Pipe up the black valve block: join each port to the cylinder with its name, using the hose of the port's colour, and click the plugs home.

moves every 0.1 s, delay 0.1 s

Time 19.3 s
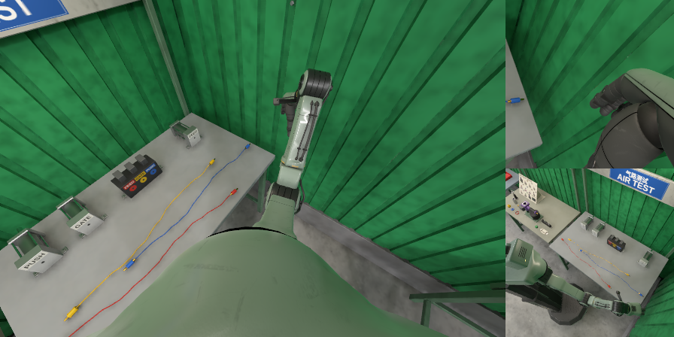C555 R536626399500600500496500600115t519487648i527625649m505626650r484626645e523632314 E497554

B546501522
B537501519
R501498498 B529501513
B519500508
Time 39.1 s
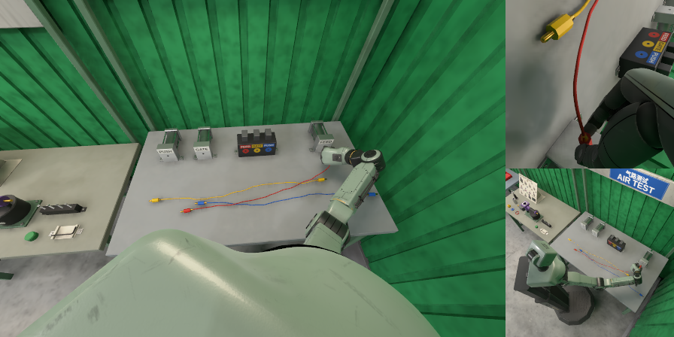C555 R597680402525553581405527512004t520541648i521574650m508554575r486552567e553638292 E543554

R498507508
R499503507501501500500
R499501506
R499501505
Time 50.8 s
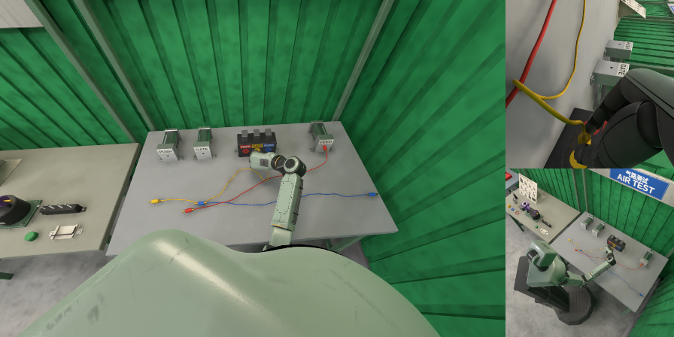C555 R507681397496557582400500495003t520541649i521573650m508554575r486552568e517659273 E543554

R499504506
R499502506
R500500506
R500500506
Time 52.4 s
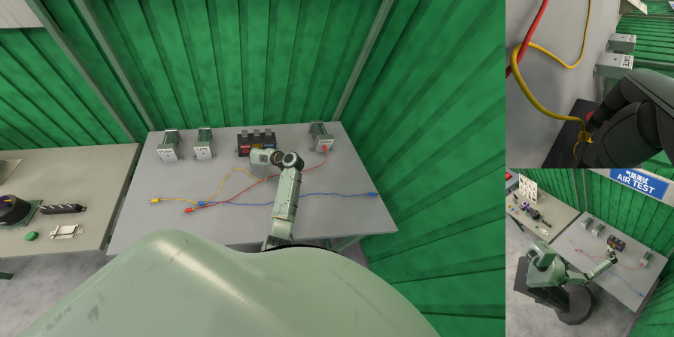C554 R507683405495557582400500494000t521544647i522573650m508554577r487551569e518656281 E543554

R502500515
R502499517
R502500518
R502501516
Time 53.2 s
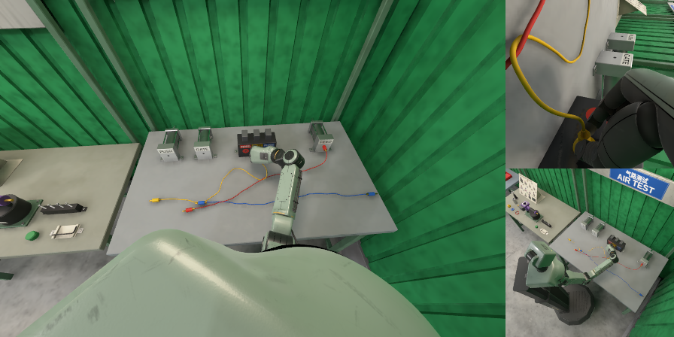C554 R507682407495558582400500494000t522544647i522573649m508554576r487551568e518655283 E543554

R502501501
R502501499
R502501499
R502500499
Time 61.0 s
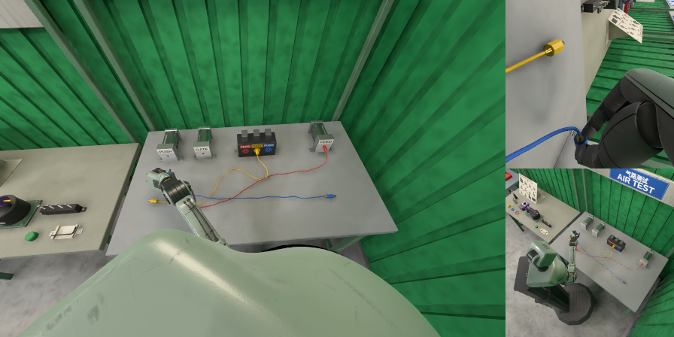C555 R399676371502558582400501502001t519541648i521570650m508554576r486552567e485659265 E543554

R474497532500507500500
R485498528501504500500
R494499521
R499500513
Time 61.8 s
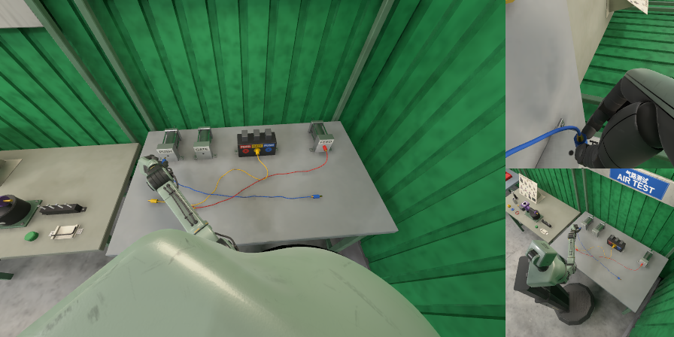C555 R392675385508557582400501509002t519541648i522570650m508554576r486552567e475653276 E543554

R500500500
R500501501
R499505504
R499509507
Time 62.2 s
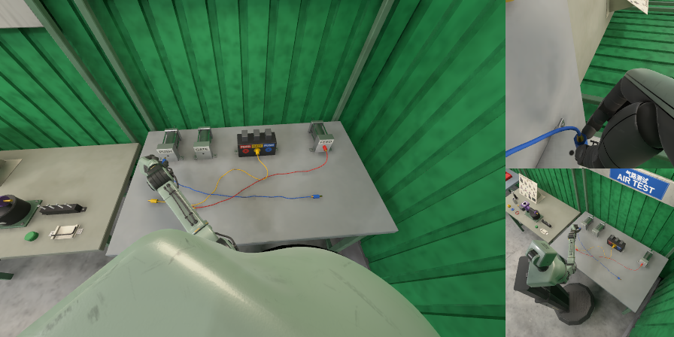C555 R392676386508557582400501509002t519540648i521571650m508554576r486552567e475653276 E543554

R499511508499499500500
R500511507
R500508507
R500505507
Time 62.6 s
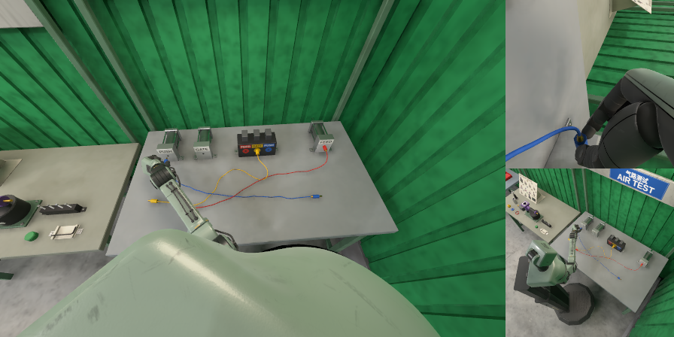C555 R392681389507558581400501509002t519540648i521571650m508554576r486552567e474651278 E543554

R500502507
R499501506
R499501505
R500500505
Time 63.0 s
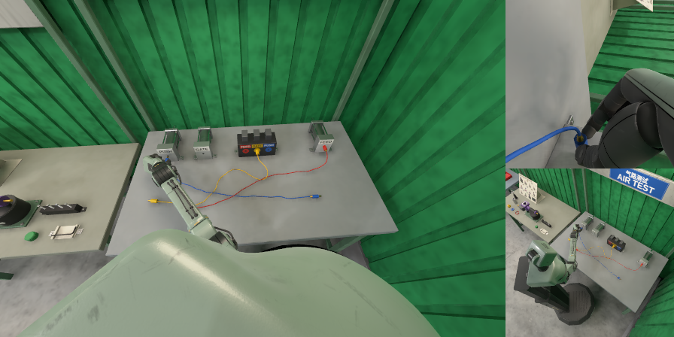C555 R391682392507558581400501509002t519540648i521571650m508554576r486552567e473650280 E543554

R500499506
R500499505
R500499503
Rt501503500i501496499
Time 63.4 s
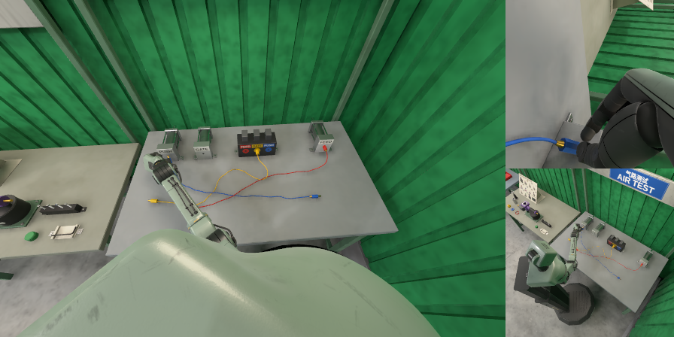C555 R391681394507558581400501509000t519546646i522564648m508554576r486552567e473649282 E543554

Rt500493502i499506502m500500503r500499503
Rt500496502i499503502m499499514r500496513
Rt500500502i500500502
hold
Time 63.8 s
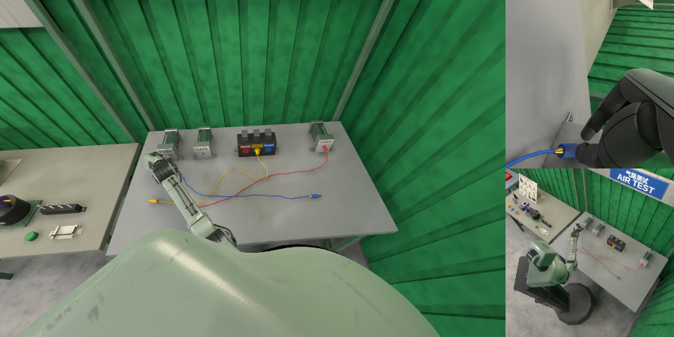C555 R391681394507558581400501509000t519542648i522567651m508552587r487548577e473649282 E543554

Rt500505500i501495500
R500496497t500498500i499505500
R501489491t500493500i499509500
R502482486500497500500t500489500i498515500
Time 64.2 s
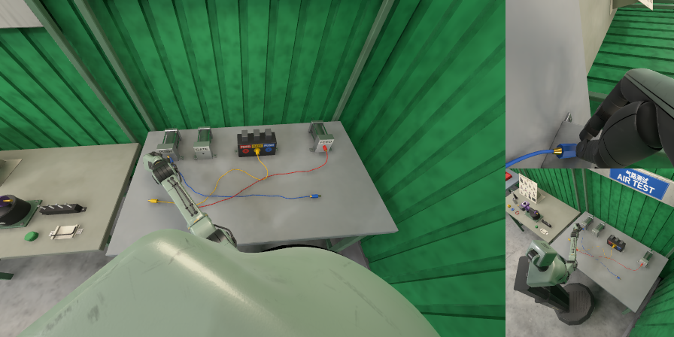C555 R392679392507558581400501509000t519543649i522568652m507553590r487548580e473650281 E543554

R503478482500491500500t500488500i498516500
R504479486500486500500t500488500i498513499
R504484497500482500500
R504489507500480500500
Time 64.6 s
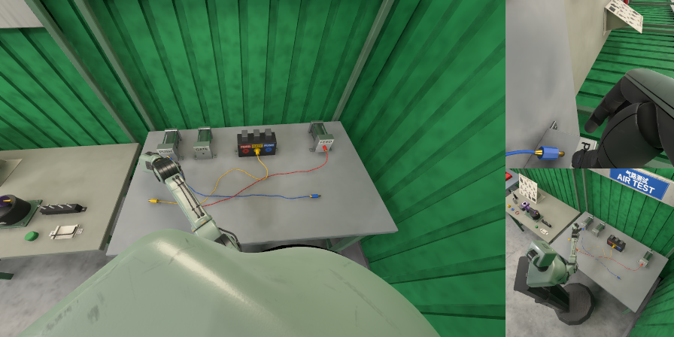C554 R392671387492558581401501489019t519529649i520583651m507553590r487548580e477652280 E543554

R504495513500479500500
R503505516500479500500
R503513518499479501500
R503521515499483501500
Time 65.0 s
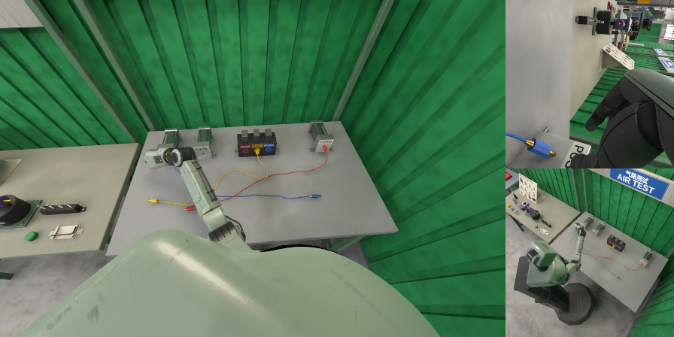C555 R392672393467558575409500459021t519528649i520584650m507553590r487548580e479647291 E543554

R502530509500490501500
R500531503
R500524500
R500515499
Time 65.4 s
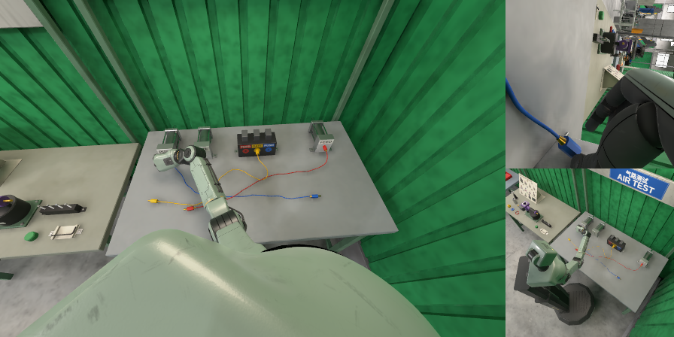C555 R392684395460557571413500451021t519528649i520584650m507553590r487548580e480644295 E543554

R501509499
R501504500
hold
hold
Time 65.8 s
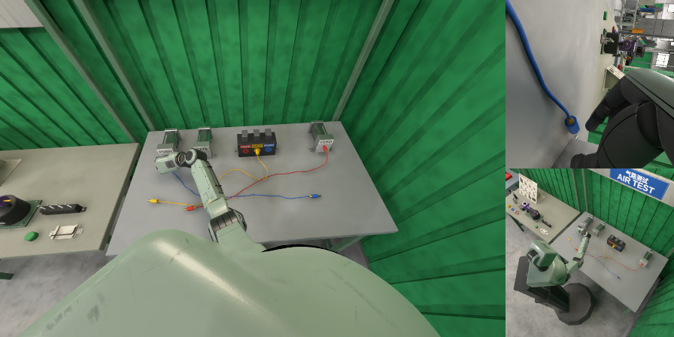C555 R393687395460557571413500451021t519528649i520584650m507553590r487548580e480644295 E543554

hold
hold
hold
R499499496500491499500t500503500i500498500
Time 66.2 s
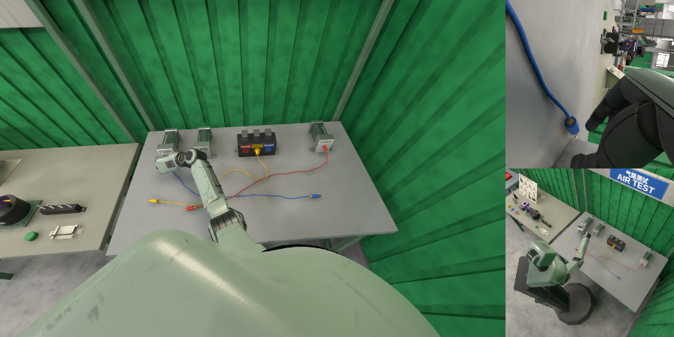C555 R393687395460557571413500451021t519528649i520584650m507553590r487548580e480644295 E543554

R499498492500482499500t501507499i501493499m500500498r500500499
R500499492500481500500t500502500i500498500m501500500r500501500
R500501494499485500500
R500501496499491500500m500500501
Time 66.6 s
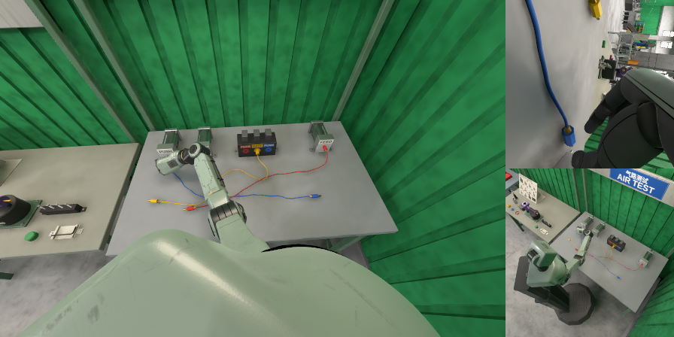C555 R392687391444557560427500431016t520531649i520581650m508553589r487549580e479638303 E543554

hold
Rr500499500
hold
R500501500t500503500i500497500
R500507500t500506500i501494500
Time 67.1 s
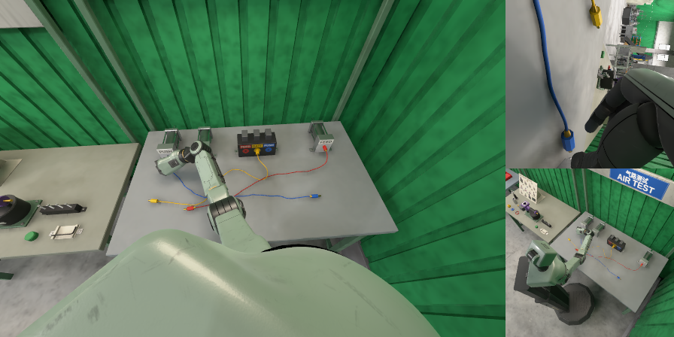C555 R391687391442558558429500429017t520530649i520582650m508553590r487548580e479637304 E543554

R501513500
R501514499t500505500i501494500
R500511500t500505500i501494500
R500506500t499505500i500494500
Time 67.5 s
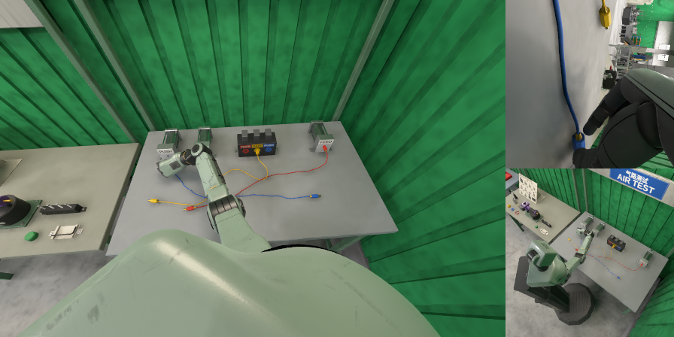C555 R392692391442558558429500429008t520537649i521575650m508553590r487548580e478636305 E543554

Rt499505500i500494500
Rt500503499i500496499
Rt502509497i502490496m500500497r500501497
Rt502512496i502487495m500499496r500500496
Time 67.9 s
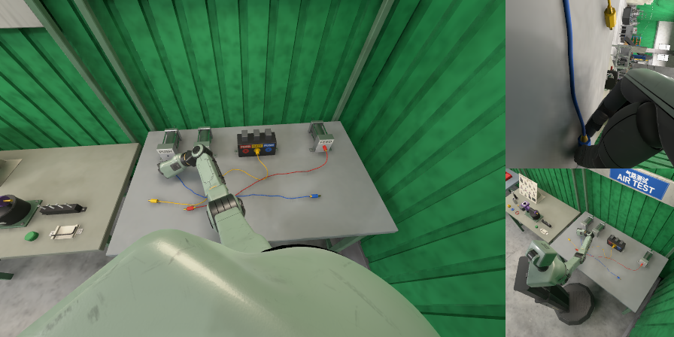C555 R392693391442558558429500429004t519539649i521572651m508553590r487548580e478636306 E543554

Rt502510497i502490497
Rt502511497i502489497m500500496r500500496
Rt502512496i502487496m500500496
R500501500t501514496i502485495m500500496r500500497
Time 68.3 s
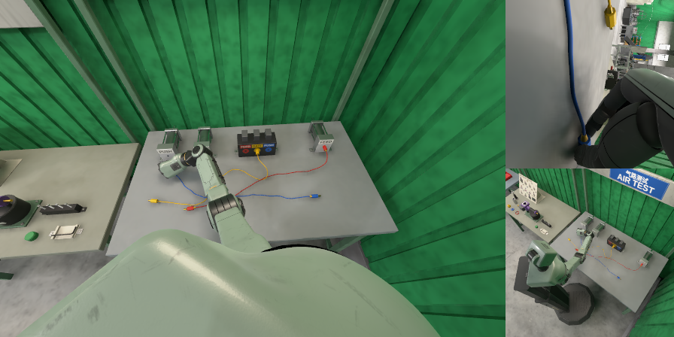C555 R392693391442558558429500429003t520540649i521572650m508552585r487548575e478636306 E543554

Rt502515495i503484494m500500496r500501497
R500500499m500500496r500501497
R500494496500501500500m500500496r500501497
R500488492500502500500m500500497r500501497
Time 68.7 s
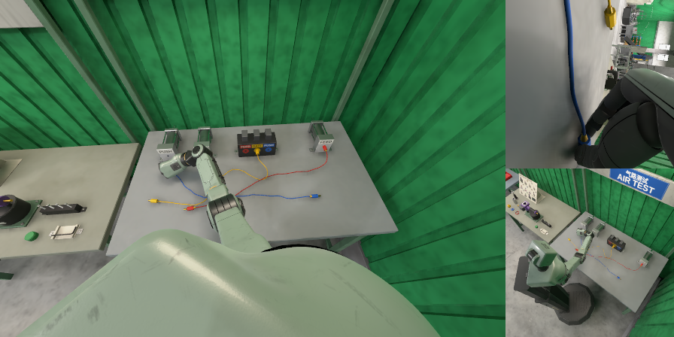C555 R392692391442558558429500429002t519540648i522571650m508552580r486549571e479637304 E543554

R500487491501508500500t502511497i501490497m500501497r500501497
R499488491501514500500t501507498i500494498r500501498
R498489491500519500500t501508498i500493498m500501498r500502499
R497489493500523500500t501506498i501493498m500501499
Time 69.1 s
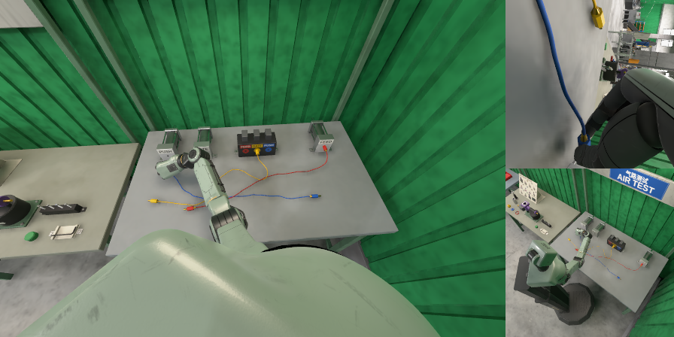C555 R392687387452558566419500441003t520540648i521572650m508553576r486551568e481647292 E543554

R497489493500524500500t501508498i501491497
R498489493501522501500i501492498
R498489494501521501500t501509498i501491497
R498489495501520500500t502511497i502489497
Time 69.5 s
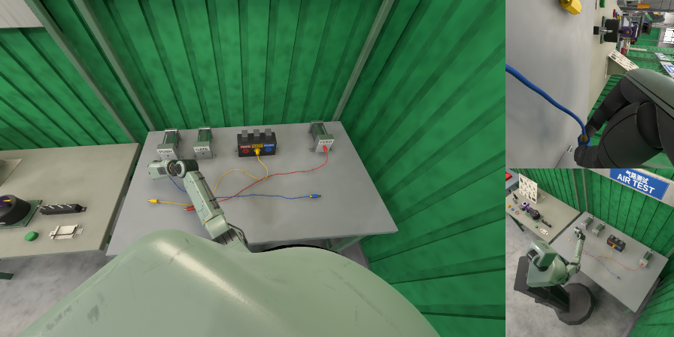C555 R392683385477558578404500472004t520539648i521571650m508554575r486552568e481653279 E543554

R498487497501518500500t502513496i502487496
R499487499500511500500t502515495i502486495
R500487501500505500500t502513496i502488496
R501491502t502511497i502489496
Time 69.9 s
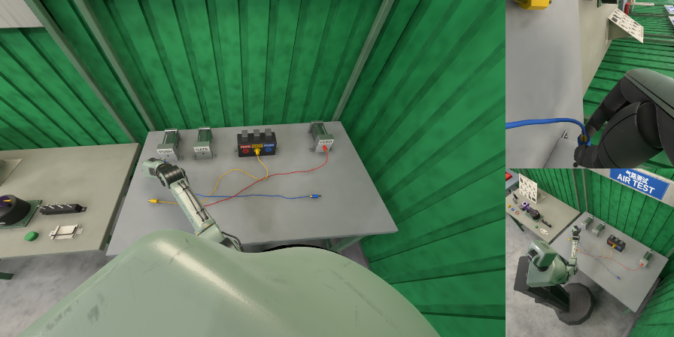C555 R392677384494558582400500493003t520540648i521571650m508554575r486552568e479654277 E543554

R501495501t501506498i501494498
hold
hold
R500500500
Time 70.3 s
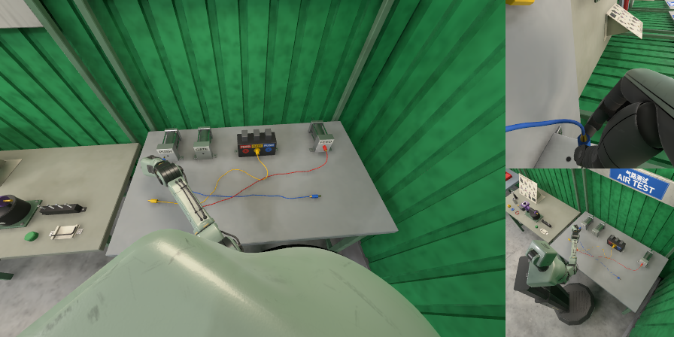C555 R392675385495558582400500494004t520539648i521571650m508554575r486552568e478654277 E543554

hold
R500501501
R500506504
R499511507
R499513509
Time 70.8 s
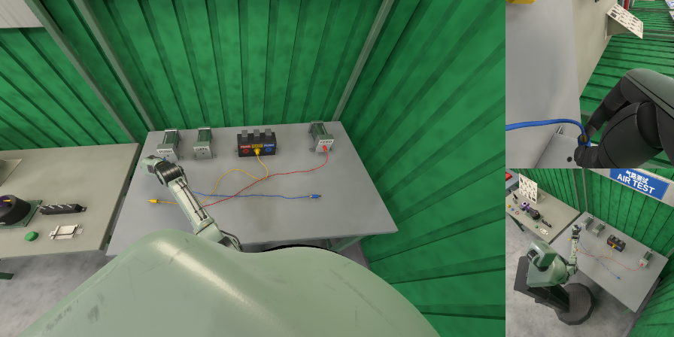C555 R392677386495558582400500494004t520539648i521571650m508554575r486552568e478653278 E543554

R499512509
R500510508499501500500
R500507507
R500504506
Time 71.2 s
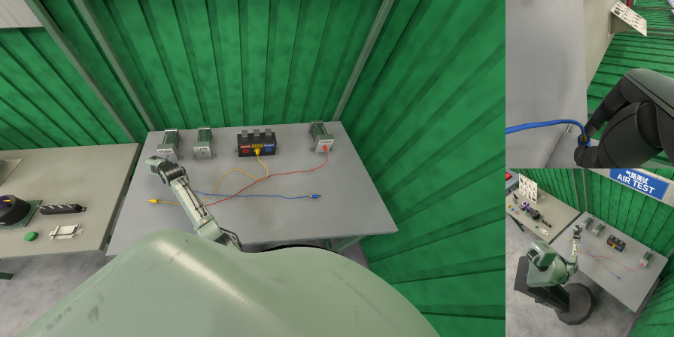C555 R392682390496558581400500494004t520539648i521571650m508554575r486552568e477652280 E543554

R499501506
R499500506
R500499506
R500500505
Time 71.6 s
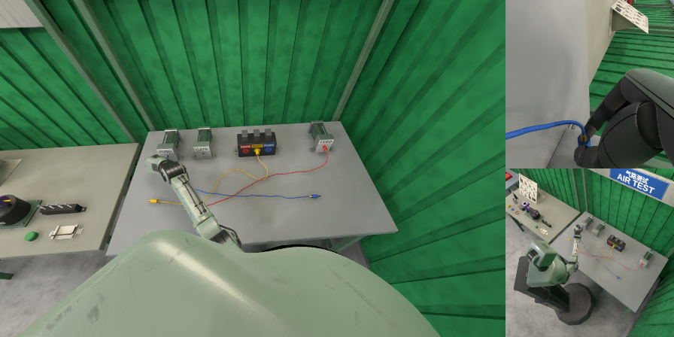C555 R392683393496558581400500495004t520539648i521571650m508554575r486552568e476650282 E543554

R500500504
R500499503
Rt501508498i501493498
Rt501510498i501491498
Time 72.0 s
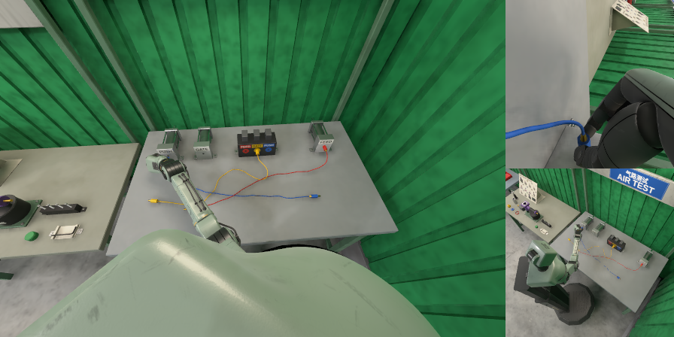C555 R392683394496558581400500494004t520539648i521571650m508554575r486552568e475650283 E543554

Rt501511497i501489497
R500500503t502518495i503483494m500500501r500499501
R501500506t504532488i506469486m500499502
R502499509t506546476i510456473
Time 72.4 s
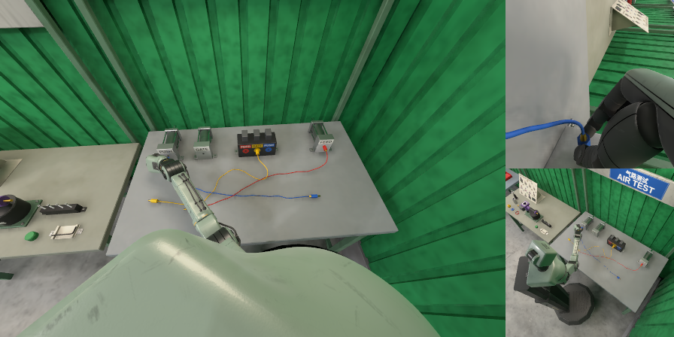C555 R392683394496559581400500494003t520540648i522571650m508554576r486552568e475649284 E543554

R502499511t506546476i510456473
R502500512t506546476i510455473m500501499r500500499
R503499513
R503499516i510454473
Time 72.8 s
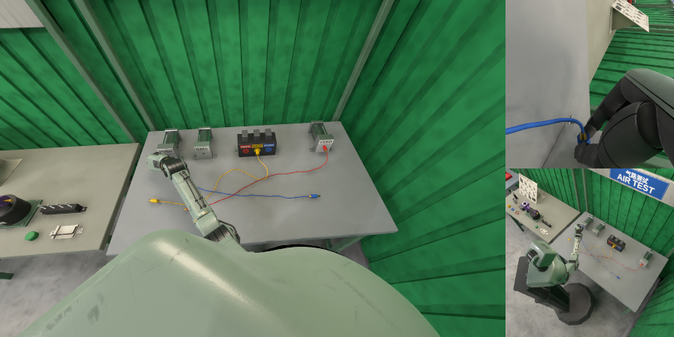C554 R392683397495559581400500494001t521542648i521571650m508554577r486551568e475648287 E543554

R503500518
R503500516
R504500516
hold
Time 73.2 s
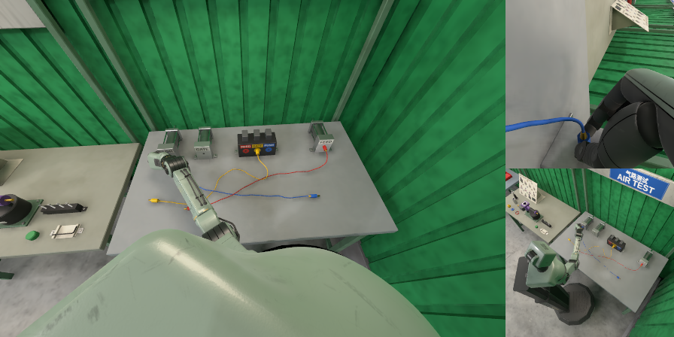C554 R392682399495559580400500493001t521543648i522572650m508554576r486551568e475648289 E543554

hold
R503501510
R503501504
R502501501
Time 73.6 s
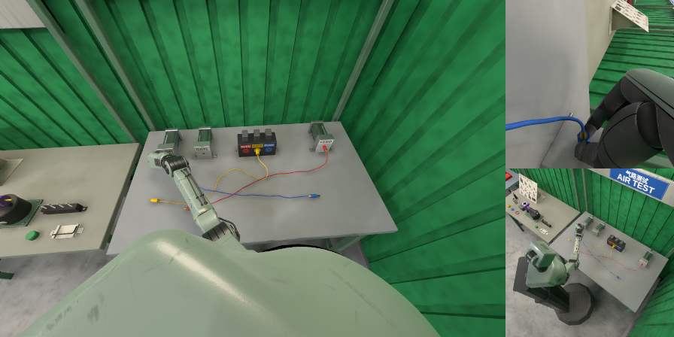C554 R393682398495559581400500493001t521543647i522572650m508554576r486551568e475648287 E543554

R501501498
R502501498
hold
R502500499
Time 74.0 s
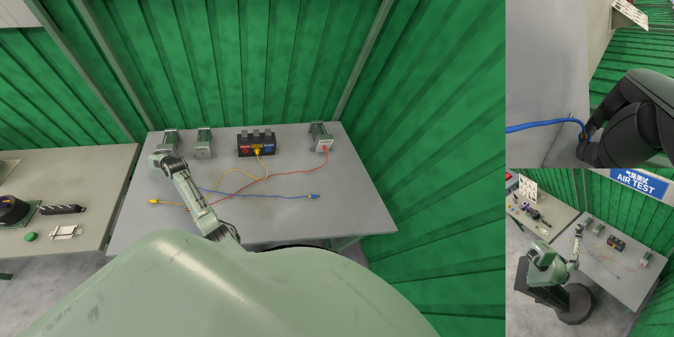C555 R392682396495558581400500494001t519544647i521573650m508554576r486551568e475649285 E543554

R502500499500500500500
hold
hold
R501500498t505534485i507462482
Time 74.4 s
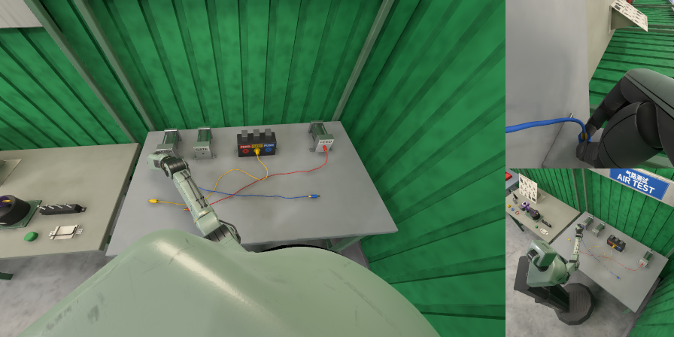C555 R392682396495558581400500494001t519544647i521573650m508554576r486551568e475649285 E543554

Rt501512496i502486496
R500500497t500500499i500501500
R499500497t500500499
Ri500501500
Rt501501500i500501500
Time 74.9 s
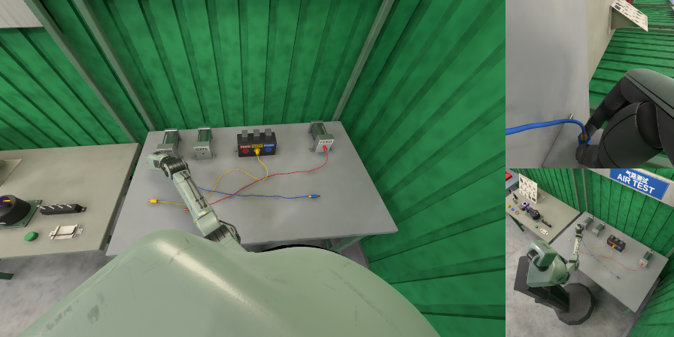C555 R392682396495558581400500494004t519541647i521574650m508554576r486551568e475649285 E543554

Rt501499500i500503500
Rt501493500i499507499m500499503r500499503
Rt501489501i499508500m500498505r500499506
Rt501490501i499505500m500499509r500499506
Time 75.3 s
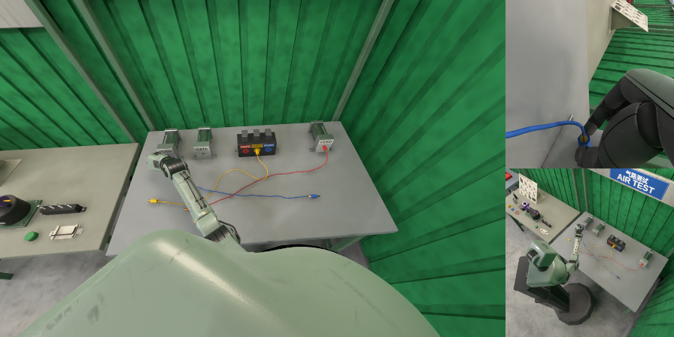C555 R392683396495558581400500494010t519537648i521579650m508553578r487551569e475649285 E543554

Rt500495501i499501500r500499507
R501497497t500499500i500499500m500501505r500499506
R501490492t500501500m500500503r500499505
R501483485500498500500m500500503
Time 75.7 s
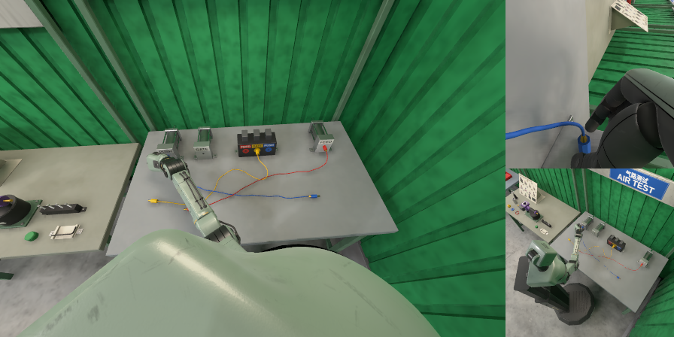C555 R392682395495558581400500494019t520530649i520582650m508553586r487549578e476650283 E543554

R502477478501492500500
R503478472500485500500m500500502
R504483469500478500500m500500502
R504488467500473500500
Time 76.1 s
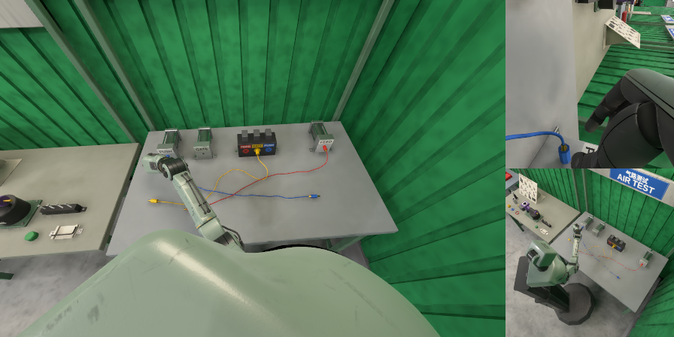C555 R392672384482558579402500478017t520530649i520582650m508552588r487549579e481653279 E543554

R503494467500471500500
R501499467500470500500
R501503469500469500500
R501504470499469500500
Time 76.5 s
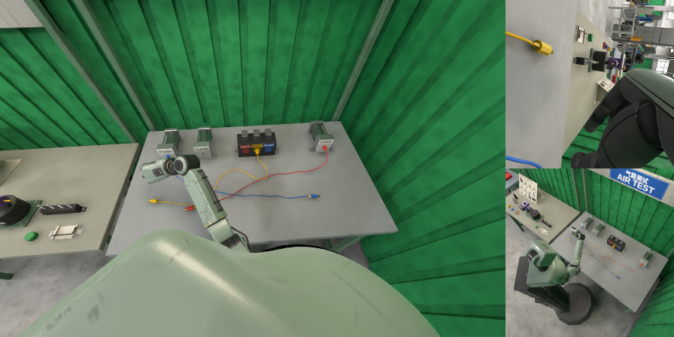C555 R392670369450557565421501439017t520530649i520582650m508552589r487549579e484654281 E543554

R500504470499469500500
R500505470499469500500
R499509469499469500500
R499514472499471500500
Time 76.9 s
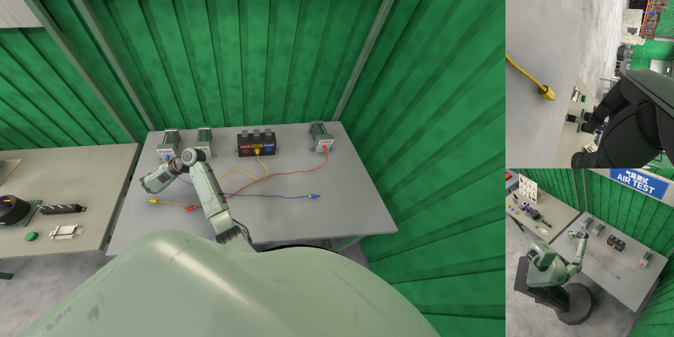C555 R391673354426557536457501410017t520530649i520582650m508552589r487549579e482649288 E543554

R499521479499475500500
R499526486499481500500
R499524492500489499500
R500519496500496499500
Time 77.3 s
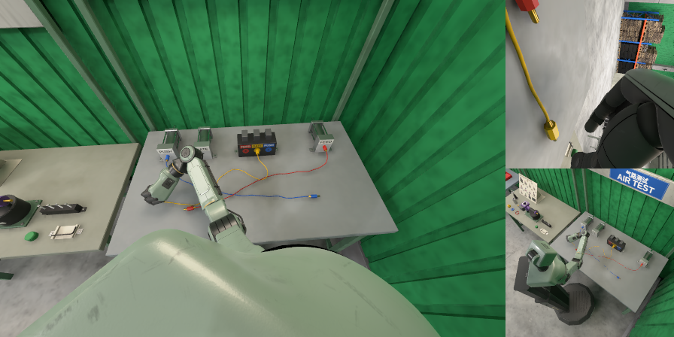C555 R390682344418557510488500401017t520530649i520582650m508552589r487549579e478644294 E543554

R500512499
R500506500
hold
R500501500
